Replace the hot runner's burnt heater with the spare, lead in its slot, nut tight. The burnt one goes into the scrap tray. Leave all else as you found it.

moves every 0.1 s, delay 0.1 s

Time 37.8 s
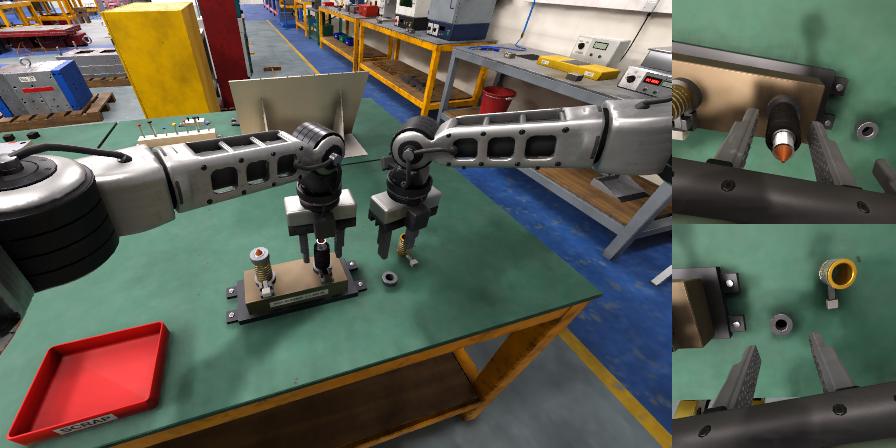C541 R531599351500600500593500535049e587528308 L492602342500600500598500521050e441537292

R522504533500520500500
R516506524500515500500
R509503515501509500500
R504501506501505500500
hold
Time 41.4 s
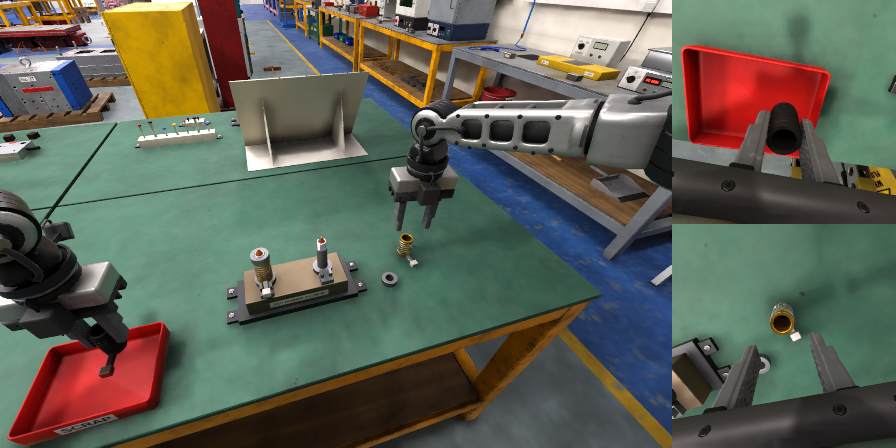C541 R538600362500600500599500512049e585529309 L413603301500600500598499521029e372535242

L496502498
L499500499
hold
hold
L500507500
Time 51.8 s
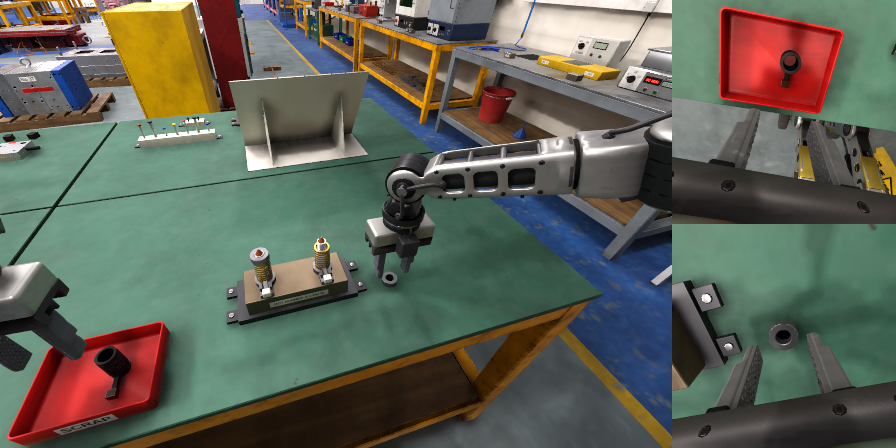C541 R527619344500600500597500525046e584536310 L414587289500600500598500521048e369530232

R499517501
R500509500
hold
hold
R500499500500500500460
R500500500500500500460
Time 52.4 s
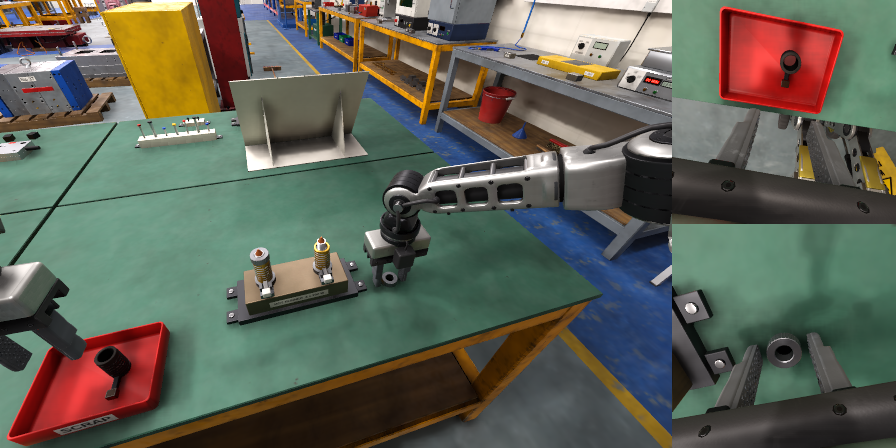C541 R526622344500600500597500525038e583538310 L414587289500600500598500521048e369530232

R500500500500500500462
hold
R500499500
R500493500
R500484500
R500471500e504484499
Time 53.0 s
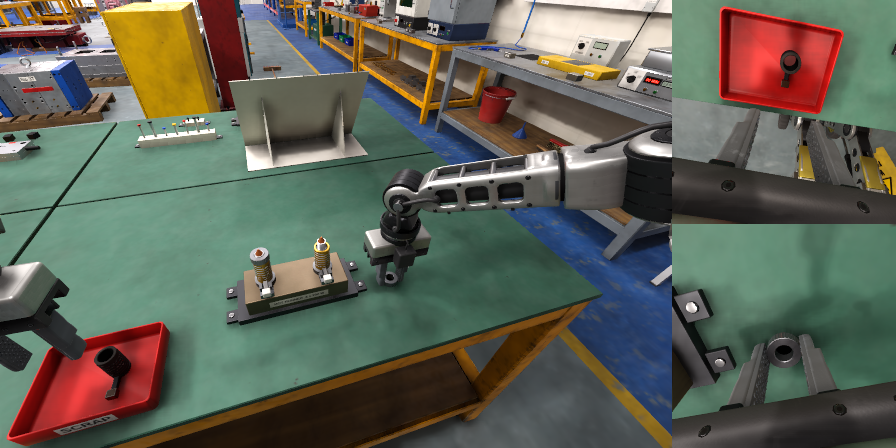C541 R526620344500600500597500525031e584537310 L414587289500600500598500521048e369530232

R499460500
R498454500
R495454500
R481457499500496500500
R465462498500493499500
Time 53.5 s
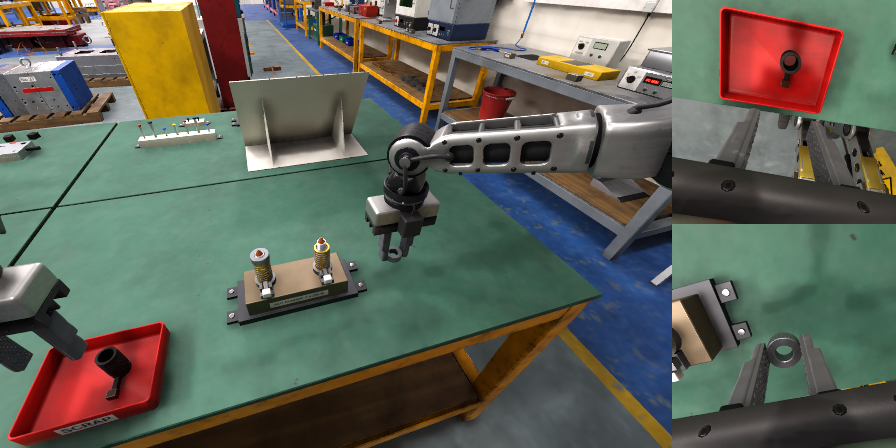C541 R523596344500600500596500527031e584527309 L414587289500600500598500521048e369531232

R453469497500492499500
R447477497500491500500e457487513
R448487497500492501500e456491511
R453495497500493500500
R468503498500496500500
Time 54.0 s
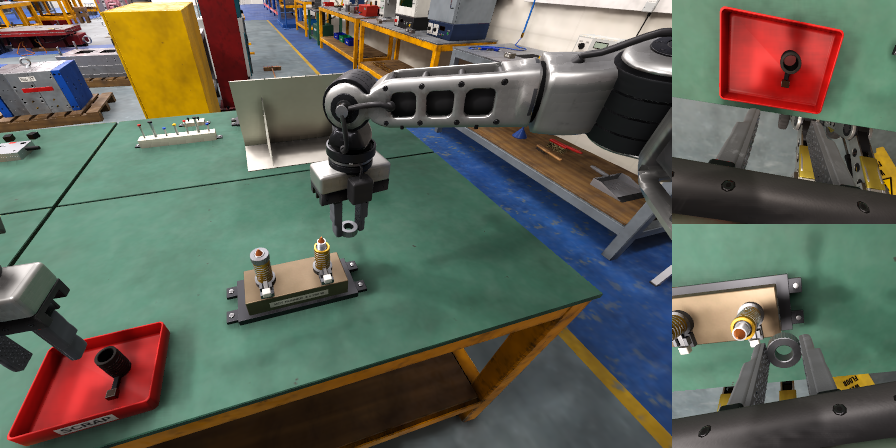C541 R499585343500600500592500540031e562521316 L414587289500600500598500521048e369530232

R483507499
R494506500500500501500
hold
hold
hold
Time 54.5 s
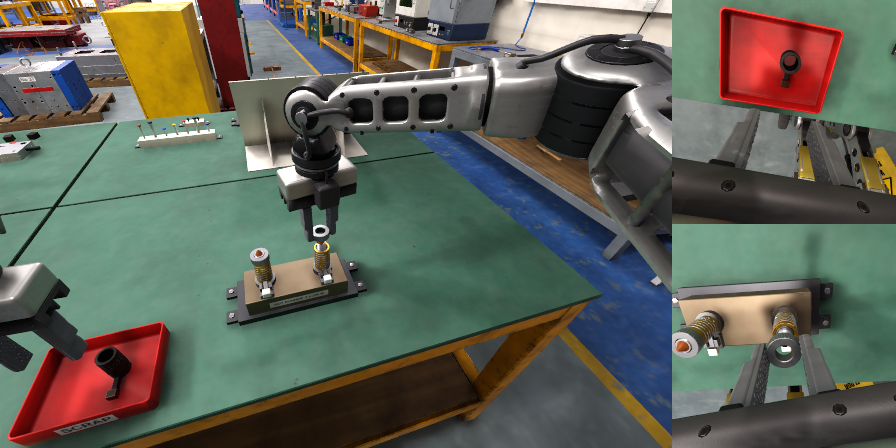C541 R492587343500600500591500542031e558523317 L414587289500600500598500521048e369531232

R501505500
R501511500
R500514500
R500512500500504500500
R500507500500523500500
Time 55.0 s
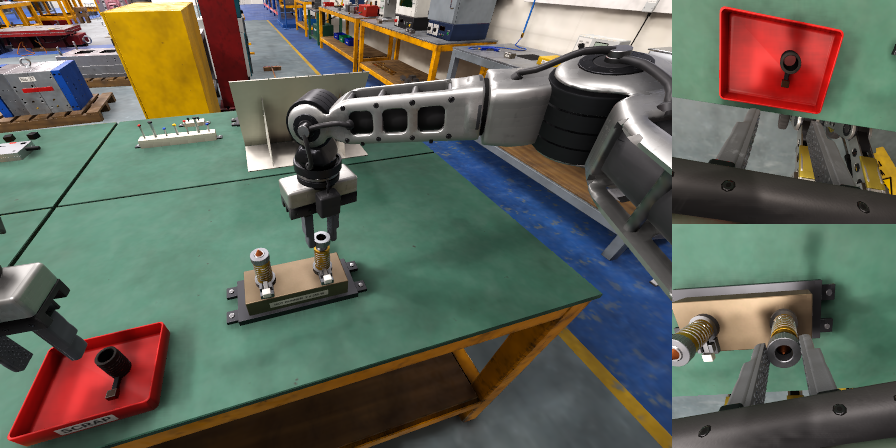C541 R492593343500600500592500540031e558525317 L414587289500600500598500521048e369531232

R500502500500545500500
R500501500500555500500
R500501500500557500500e500494499
R500501500500557500500
R500501500500557500500
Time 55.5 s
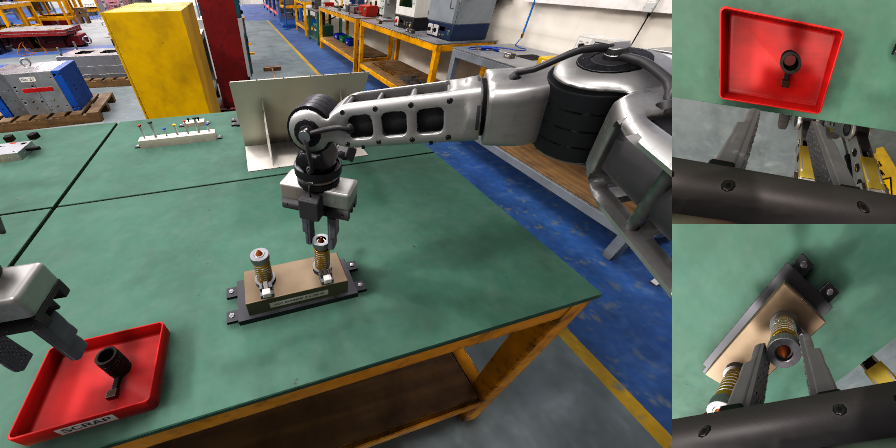C541 R492593343500600500585500448031e558524317 L414587289500600500598500521048e369531232

R500501500500557500500
R500501500500557500500
R500501500500557500500
R500501500500558500500e498493499
R499501500500558500500
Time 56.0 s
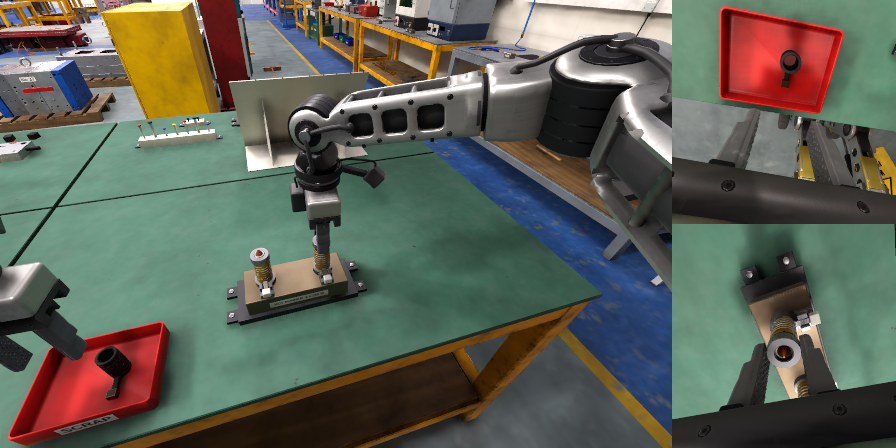C541 R492593343500600500495500400031e557521317 L414587289500600500598500521048e369531232

R499501500500557500500
R500501500500557500500
R500501501500557500500
R500501501500557500500e496493499
R500501501500557500500
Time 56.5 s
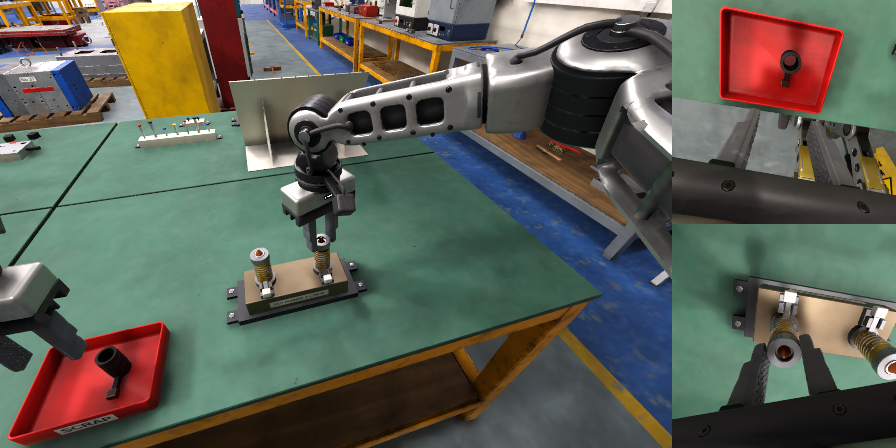C541 R492593343500600500410500456031e556518316 L414587289500600500598500521048e369531232

R500501501500557500500
R500501501500557500500
R500501501500557500500
R500501501500558500500
R500501501500558500500e495491498
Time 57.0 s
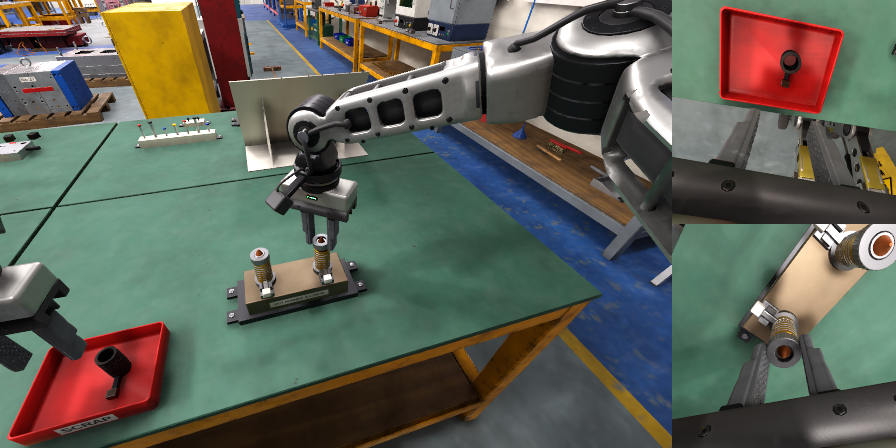C541 R492593343500600500418500558031e555515316 L414587289500600500598500521048e369531232

R500501501500557500500
R500501501500557500500
R500501501500553500500
R500501501500534500500
hold
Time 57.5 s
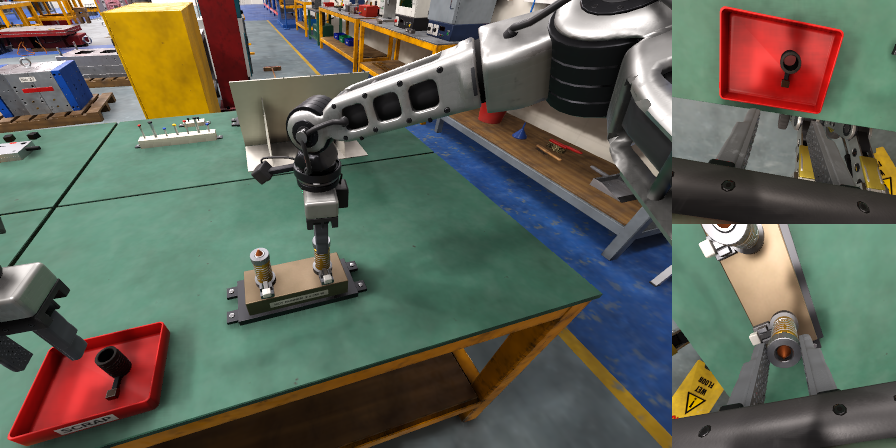C541 R492593343500600500497500600031e552511315 L414587289500600500598500521048e369531232

hold
hold
R500500500500500500500
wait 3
R500501500500488500510
R500501500500474500508
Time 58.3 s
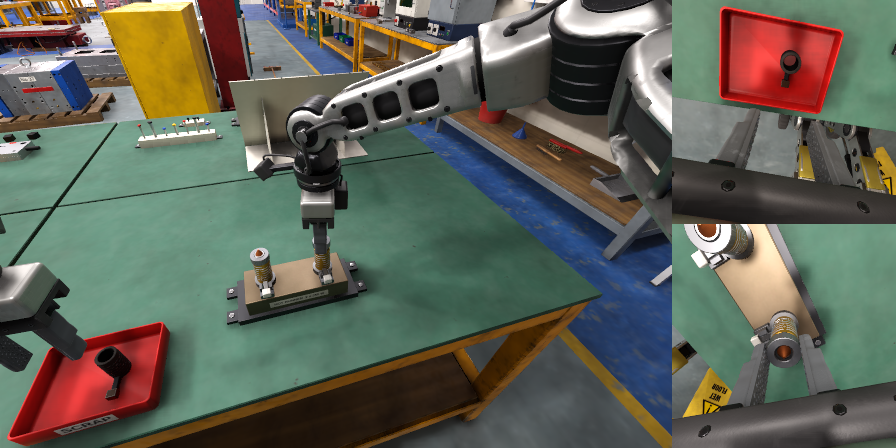C541 R492593343500600500487500599041e553511315 L414587289500600500598500521048e369531232

R500501500500459500500
R500500501500447500500
R500500500500442500500
R500500500500441500500
R500500500500441500500
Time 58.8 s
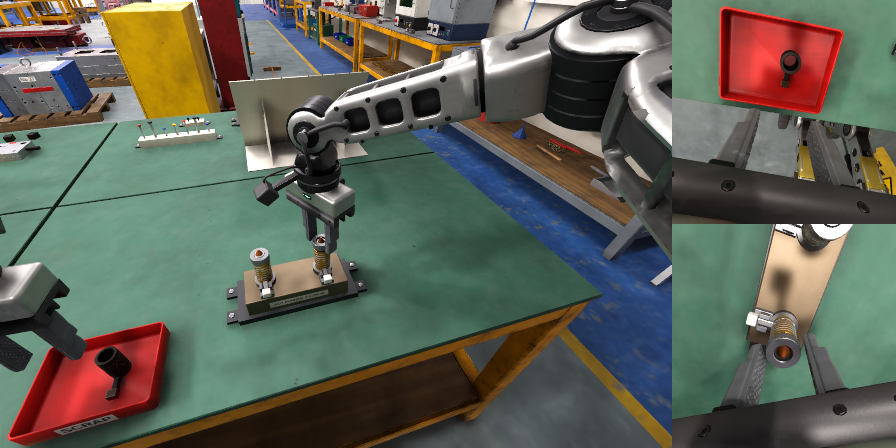C541 R492593343500600500409500542039e555516316 L414587289500600500598500521048e369531232

R500500500500441500500
R500500500500440500500e501504501
R500500500500440500500
R500500500500441500500
R500500500500441500500
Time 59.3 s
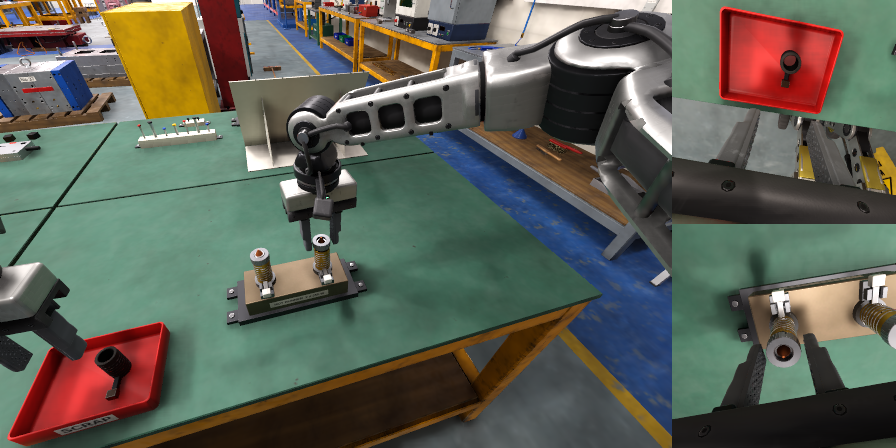C541 R492593343500600500422500438039e556519316 L414587289500600500598500521048e369531232

R500500500500441500500
R500500500500441500500
R500500500500441500500e502502500
R500500500500440500500
R500500500500440500500
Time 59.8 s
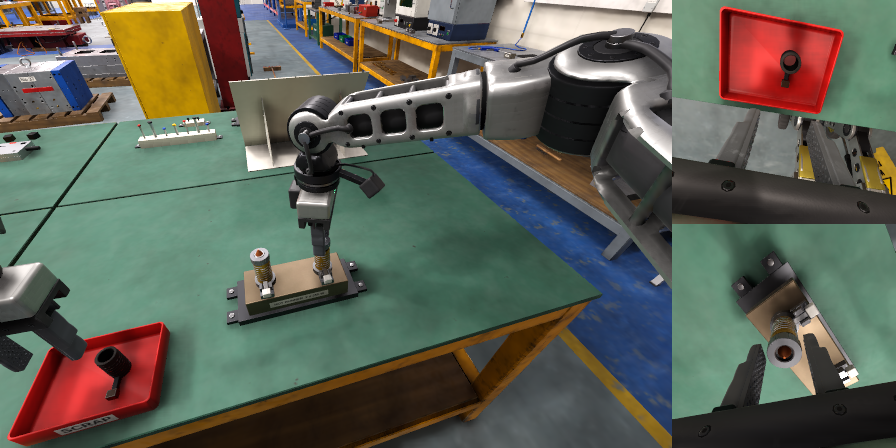C541 R492593343500600501510501401039e557522317 L414587289500600500598500521048e369531232

R500500500499441500500
R500500500500441500500
R500500500500441500500
R500500500500441500500e500501500
R500499500500441500500
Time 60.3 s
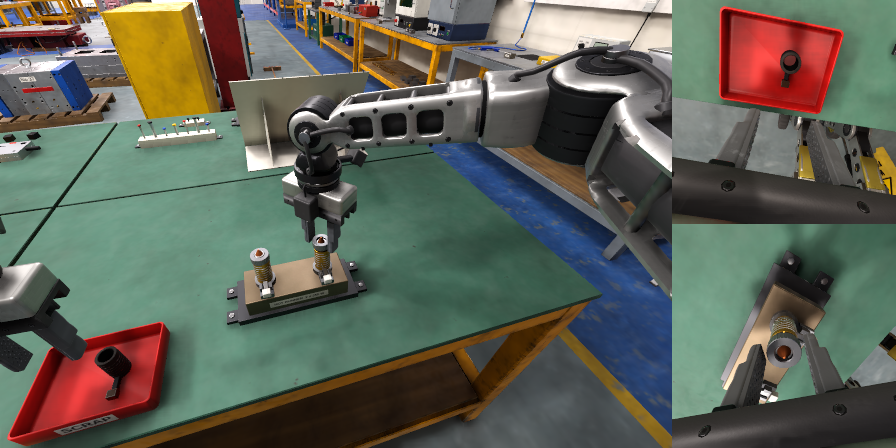C541 R492593343500600500594500465039e558525317 L414587289500600500598500521048e369531232

R500500500500440500500
R500500500500440500500
R500500500500441500500
R500500500500445500500
R500500500500465500500
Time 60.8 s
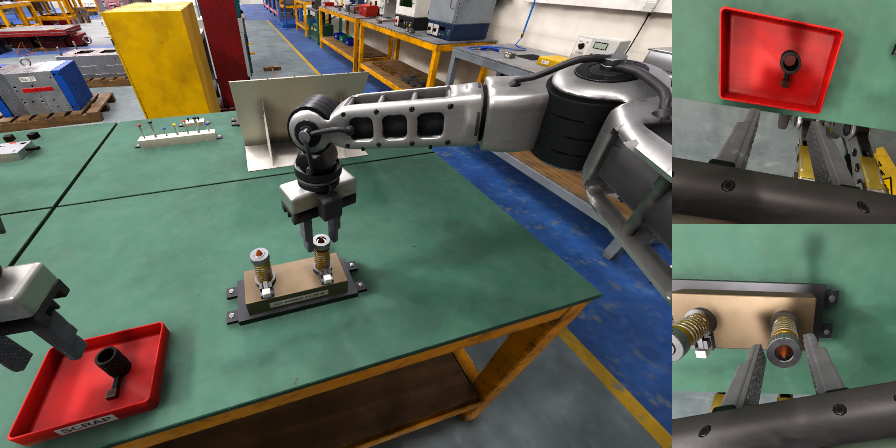C541 R492593343500600500574500567039e559527317 L414587289500600500598500521048e369531232

hold
hold
hold
R500500500500500500461
hold
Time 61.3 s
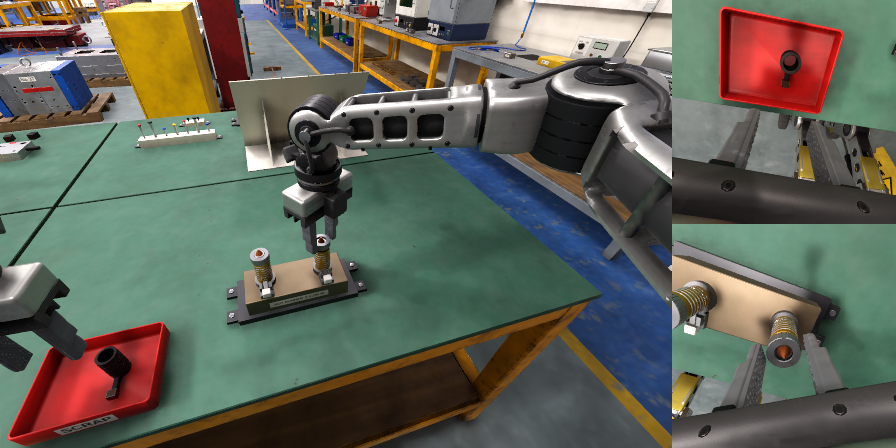C541 R492593343500600500567500575030e559527317 L414587289500600500598500521048e369531232

hold
hold
R500500500500513500500
R500500500500535500500e498495500
R500500500500551499500
R500500500500556500500
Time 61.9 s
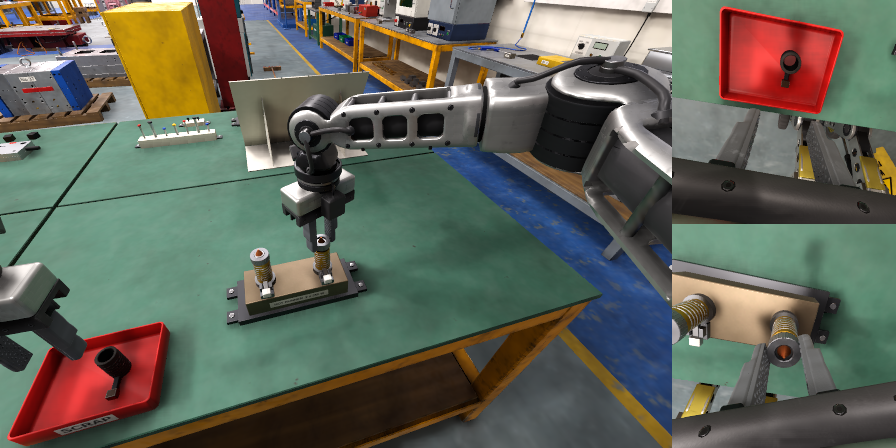C541 R492593343500600500588500548030e558526317 L414587289500600500598500521048e369531232

R500500500500557500500
R500500500500557499500
R500500500500557500500e499493499
R500500500500557500500
R500500500500557499500
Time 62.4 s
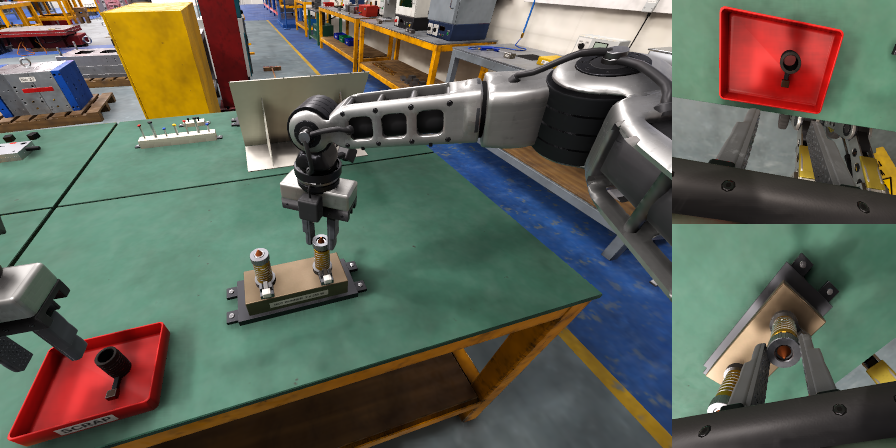C541 R492593343500600500578500438030e558523317 L414587289500600500598500521048e369530232

R500500500500557500500
R500500500500557500500
R500500500500557500500
R499500500500557500500
R499500500500557500500
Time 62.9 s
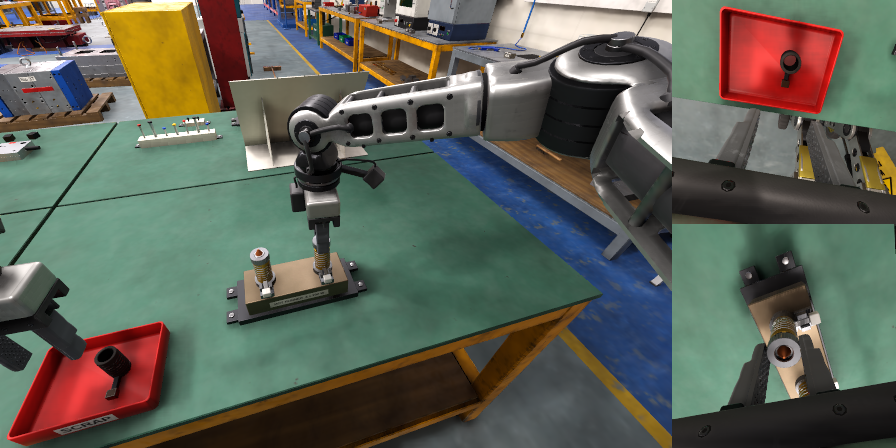C541 R492593343500600500484500401030e557522317 L414587289500600500598500521048e369530232

R499500500500557500500e497492499
R500500500500557500500 L500500500
R500500500500557500500
R500500500500557500500
R500500500500557500500
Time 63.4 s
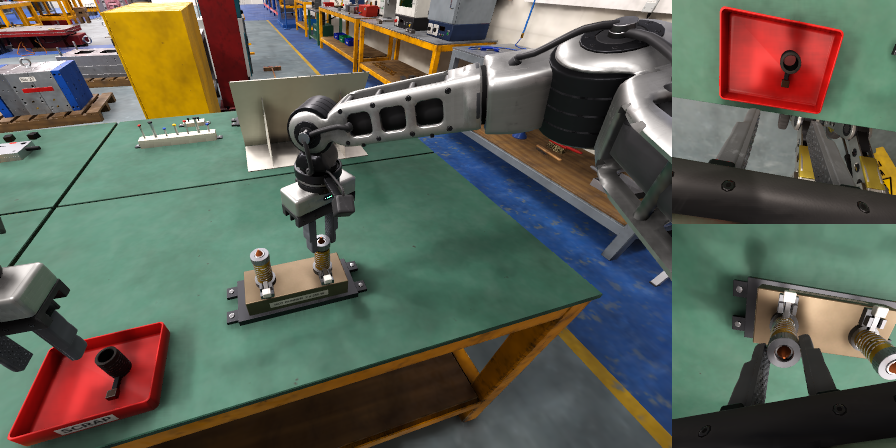C541 R492593342500600500410500457030e556519316 L414587289500600500598500521048e369531232

R500500500500556500500
R500500500500557500500e496490498
R500500501500557500500
R500500500500557500500
R500500500500557500500
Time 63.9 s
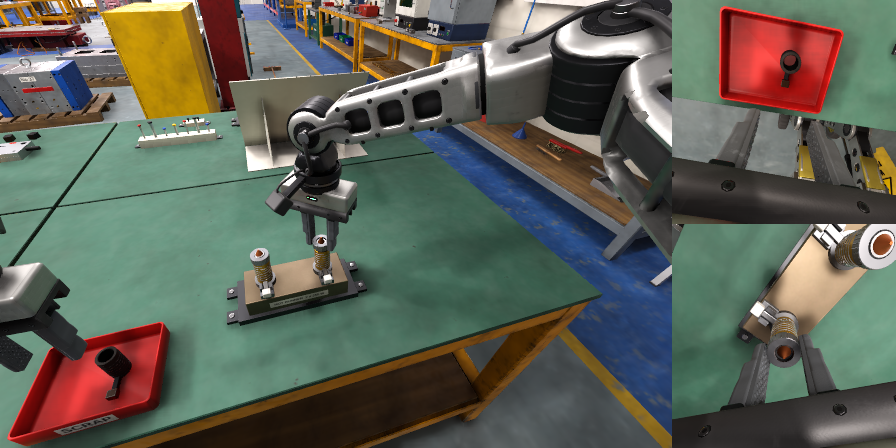C541 R492593343500600500425500566030e554515316 L414587289500600500598500521048e369531232

R500500500500557500500
R500500500500557500500
R500500500500544500500
R500500500500521500500
hold
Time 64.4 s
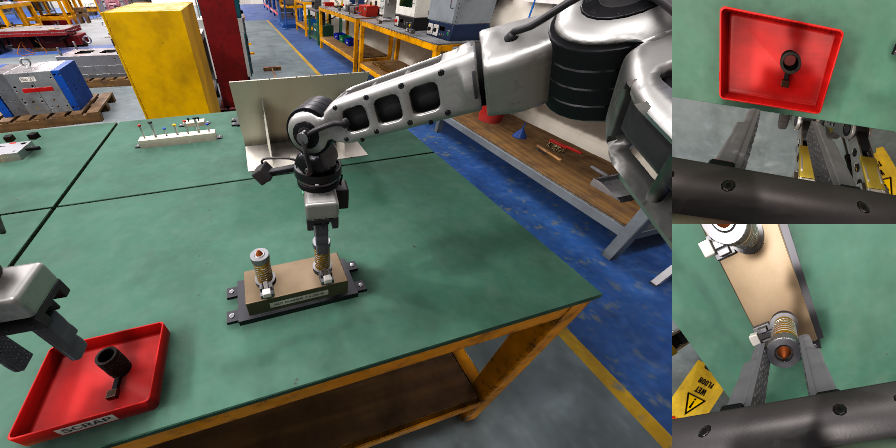C541 R492593343500600500496500600030e553512315 L414587289500600500598500521048e369531232

R500500500500501500500
hold
hold
R500500500500488500510
R500500500500474500509
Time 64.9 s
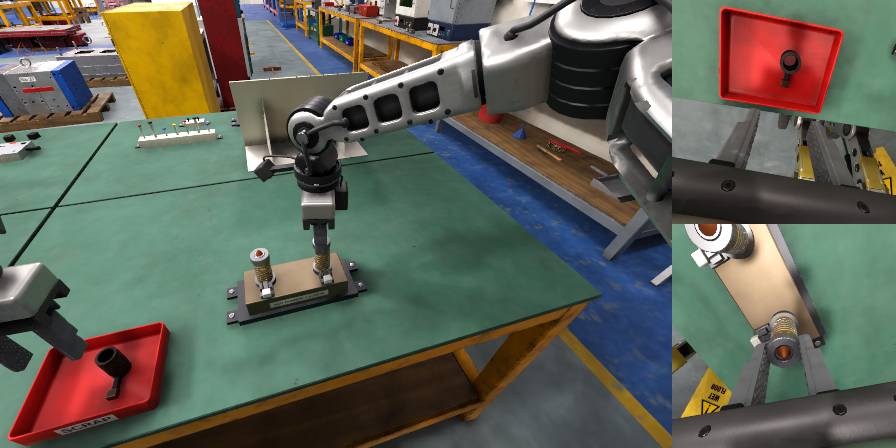C541 R492593342500600500491500600031e553512315 L414587289500600500598500521048e369531232

R500500500500459500500
R500500500500448500500
R501501500500442500500
R500500500500441500500e502505501
R500500500500441500500
